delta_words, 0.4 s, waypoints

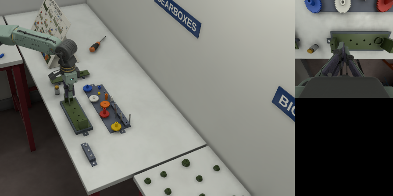R -264 1032 1163, 0 100 0, 49 0 -87, 0. Base. Camera 1921, 6 66 75, 100 -9 0

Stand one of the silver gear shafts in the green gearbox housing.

R right 3 up 15 tipaway 0 B500500500
